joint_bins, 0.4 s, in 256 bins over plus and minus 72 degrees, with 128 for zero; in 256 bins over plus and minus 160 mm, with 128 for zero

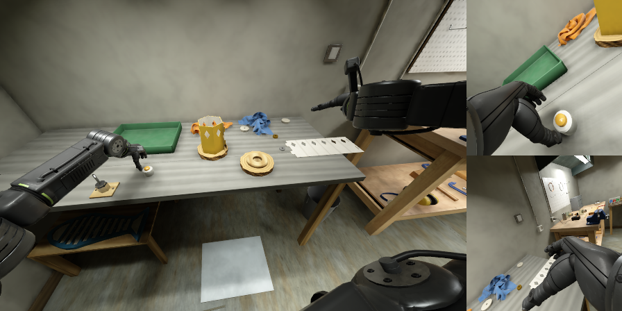R joints 30 135 -18 139 -126 62 -14, 424 -442 1135, 87 -3 -49, 1 -100 8, 81, tips 13 -10 103, 18 89 104, 3 90 105, -11 90 102, -24 88 86. L joints 83 21 -81 53 66 -53 26, 733 130 865, 5 -5 -100, -98 18 -5, 62, tips 13 -2 104, 18 -76 105, 3 -77 105, -10 -77 102, -24 -78 90. Torso joints 610. Base. Head -22 38. Camera 133 -34 1293, 72 -30 -62, -38 -92 0

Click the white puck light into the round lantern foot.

128 128 128 128 128 128 128 255 128 128 128 128 128 128 128 128 128 128 128 128 128 128 128 123 129 126 134 122 131 136 149 128 121 128 128 135 128 128 133 128 128 133 128 128 134 128 128 128 128 128 128 128
